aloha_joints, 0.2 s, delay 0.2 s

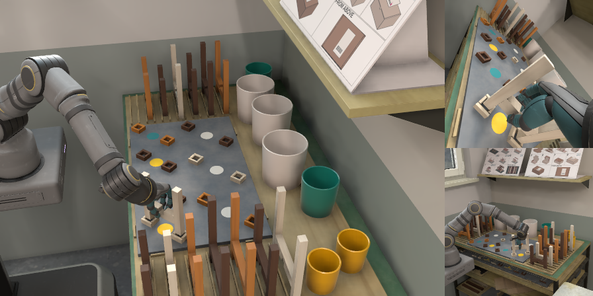R joints 35 43 -22 83 59 74 -124, 437 -277 80, 6 3 -100, 71 70 6, 12, tips 13 27 104, 20 51 105, 5 51 105. Torso joints 509. Base. Camera 410 -1181 929, 16 79 -59, 98 -20 -1
[0.608, 0.744, -0.391, 1.457, 1.027, 1.295, -2.166, 0.14, 0.013, 0.027, 0.104, 0.020, 0.051, 0.105, 0.005, 0.051, 0.105, 0.509, 0.000, 0.000, 0.000]

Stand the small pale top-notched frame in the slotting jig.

[0.612, 0.757, -0.384, 1.461, 1.034, 1.282, -2.180, 0.00, 0.016, 0.046, 0.097, 0.018, 0.041, 0.102, 0.005, 0.043, 0.102, 0.509, 0.000, 0.000, 0.000]
